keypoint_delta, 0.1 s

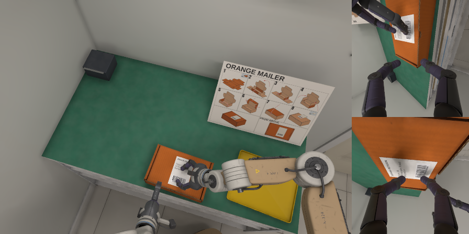R 25 993 209, -49 83 27, -33 11 -94, 33, tips 0 -19 146, 0 31 151. L -65 955 136, 14 69 71, -23 72 -66, 44, tips 0 31 146, 0 -29 146. Base. Camera 1896, 0 91 41, 100 0 0

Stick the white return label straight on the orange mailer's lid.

R496513491497502489505500512t500500500i500488496 L465490517498503497500496504t500500500i500500500
